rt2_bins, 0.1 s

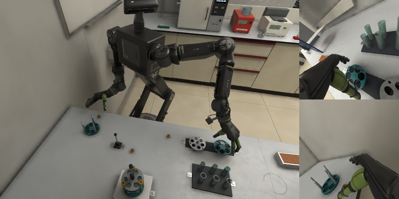R 412 -6 58, 80 48 -37, 56 -81 16, 96, tips 15 -12 123, 21 106 124, 4 106 125, -13 107 122, -28 104 102. L 99 714 58, 0 1 -100, -16 -99 -1, 96, tips 15 12 123, 24 -105 124, 6 -106 125, -10 -40 67, -22 -39 60. Base. Camera 726 740 824, -54 -49 -69, -68 73 1

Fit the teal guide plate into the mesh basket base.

0 128 128 128 128 128 128 0 128 128 128 128 128 128 128 128 128 128 128 128 128 128 128 128 128 128 128 128 128 0 128 128 128 128 128 128 128 128 128 128 128 128 128 128 128 128 128 128
